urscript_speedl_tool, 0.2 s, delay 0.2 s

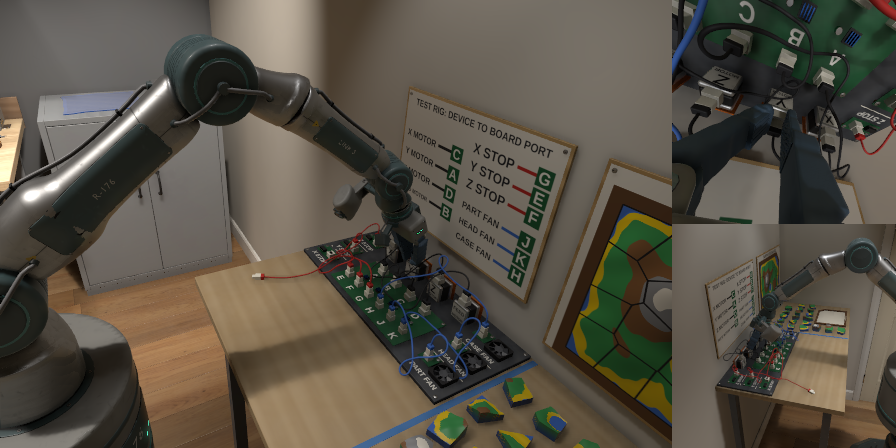R 195 553 858, 33 90 29, -59 -4 81, 15. Base. Camera 628, 2 49 87, 100 -5 0

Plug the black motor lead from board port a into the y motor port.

speedl(in_tool([-0.003, 0.002, -0.012, 0.00, -0.01, 0.00]), a=5)
rq_move(184)
set_base([0.000, 0.000, 0.00])
